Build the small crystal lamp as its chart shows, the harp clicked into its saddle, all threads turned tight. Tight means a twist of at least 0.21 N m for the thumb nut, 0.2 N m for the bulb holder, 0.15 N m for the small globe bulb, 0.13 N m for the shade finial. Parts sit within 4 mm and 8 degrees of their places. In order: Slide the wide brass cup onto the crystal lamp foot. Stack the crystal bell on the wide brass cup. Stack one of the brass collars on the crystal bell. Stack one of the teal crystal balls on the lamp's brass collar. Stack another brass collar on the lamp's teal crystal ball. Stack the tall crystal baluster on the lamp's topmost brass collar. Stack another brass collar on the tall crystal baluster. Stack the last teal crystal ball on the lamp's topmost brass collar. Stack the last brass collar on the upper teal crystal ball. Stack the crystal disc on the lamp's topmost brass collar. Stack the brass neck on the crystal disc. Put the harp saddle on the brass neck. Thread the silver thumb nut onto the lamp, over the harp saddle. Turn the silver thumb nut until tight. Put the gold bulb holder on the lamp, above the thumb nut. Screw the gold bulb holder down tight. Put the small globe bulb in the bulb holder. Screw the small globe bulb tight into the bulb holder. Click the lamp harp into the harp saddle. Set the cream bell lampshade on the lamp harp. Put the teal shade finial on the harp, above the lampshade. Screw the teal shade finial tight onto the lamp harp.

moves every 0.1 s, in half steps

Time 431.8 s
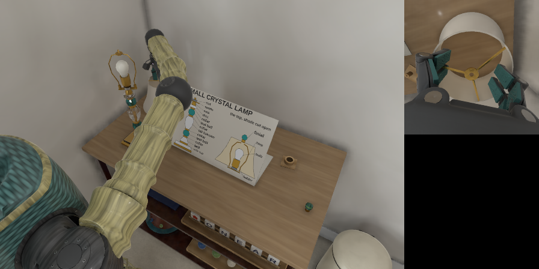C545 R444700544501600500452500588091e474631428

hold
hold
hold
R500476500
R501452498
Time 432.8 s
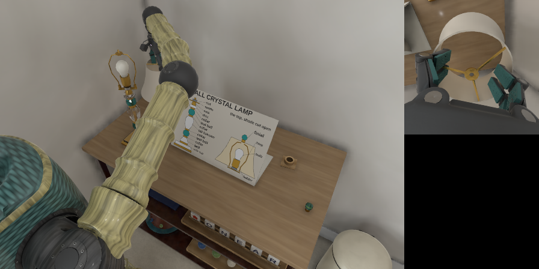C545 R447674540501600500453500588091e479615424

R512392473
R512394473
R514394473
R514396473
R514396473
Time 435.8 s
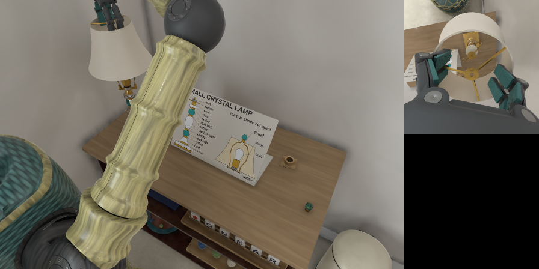C545 R423598478501600500447501585091e494554383

R498588499e525526509
R500568500
R500544500
R498520499
hold
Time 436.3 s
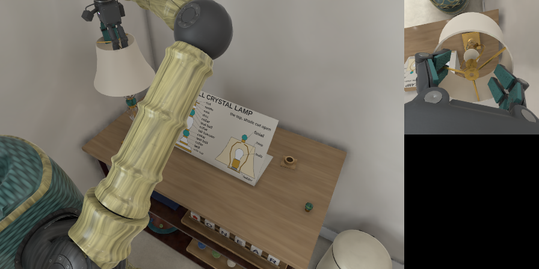C545 R423614478500600499447501585091e499559385

hold
hold
R500516500
R502532501
R502534501
R502526501
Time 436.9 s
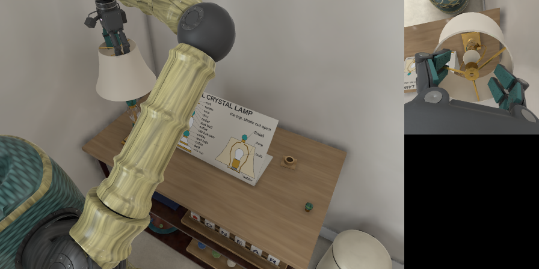C545 R423620478500600499447501585091e500561386

R500518500
R498514499
R500508500
hold
hold
hold
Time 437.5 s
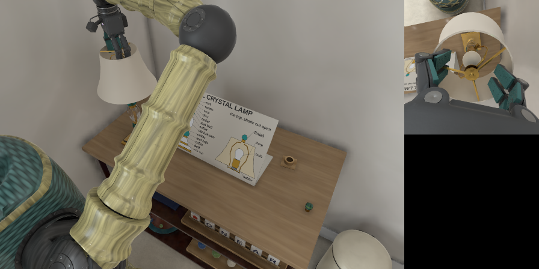C545 R423623478500600499447501585091e501563387

R498506499
R498514499
hold
hold
hold
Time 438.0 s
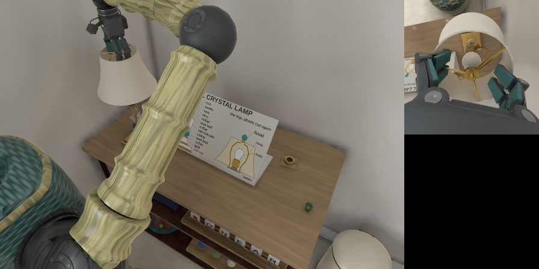C545 R423624478500600499447501585091e501563387

R500502500500500500490
R500502500500500500490
R500504500500500500490
R500502500500500500489
R500498500
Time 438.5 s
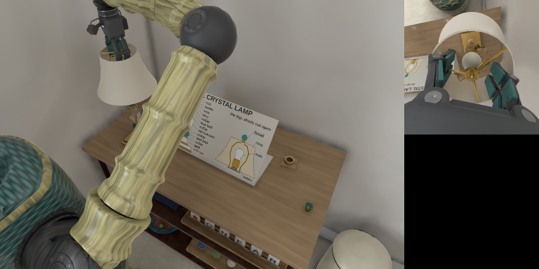C545 R423625478500600499447501585073e501563387

hold
hold
hold
R500476500
R503452499500500500497
R512438492
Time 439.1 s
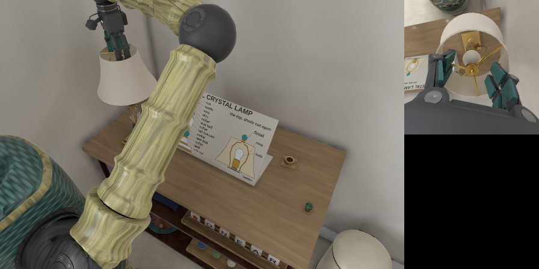C545 R424621478500600500447501585072e500562386

R528440486500498500492
R559452476
R586472466500496500494e555494446
R600488459
R600498458500496500494
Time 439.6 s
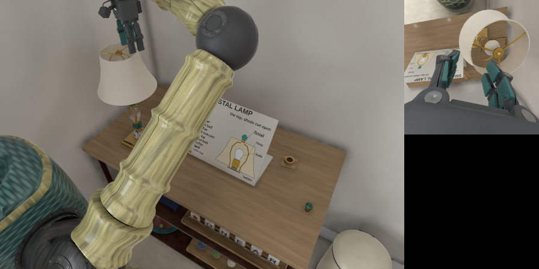C545 R438609472500600500445500584058e512559374

R598514459
R595530460498498499495
R592544462498498499500
R587554463498498499496
R585556464
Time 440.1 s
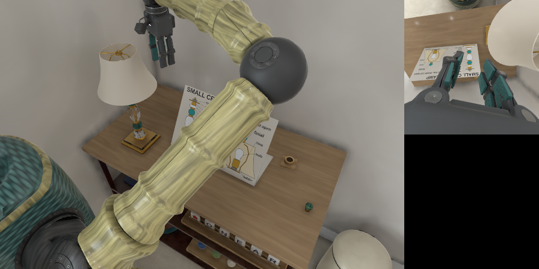C545 R467618459500600500443500582042e531567358

R585556464
R585558462
R585558462500498500500
R585556462
R583556463
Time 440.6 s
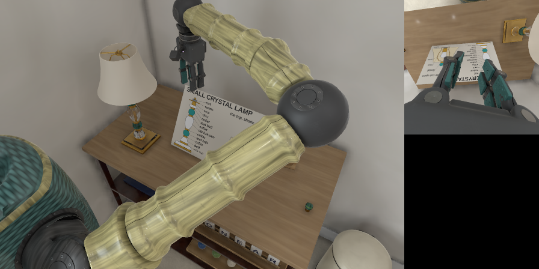C545 R488633450499600500442500582042e546579342

R583556463
R585558464499498497500
R585558462
R585558462500498500500
R584556461
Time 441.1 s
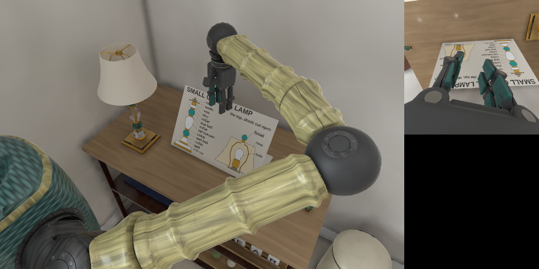C545 R514650438500600500441500581042e556591325

R582556460
R580558459
R581560457
R580558455
R578560454498498499500
